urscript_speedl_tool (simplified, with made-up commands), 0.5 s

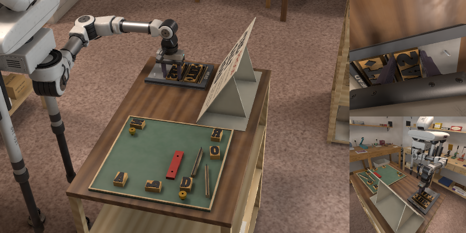R -68 1193 1828, 2 100 0, -96 2 29, 54. Base. Camera 1226, -3 61 79, 100 5 0

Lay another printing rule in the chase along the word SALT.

speedl(in_tool([0.005, -0.001, -0.029, 0.00, 0.00, 0.00]), a=5)
rq_move(130)
set_base([0.000, 0.000, 0.000])
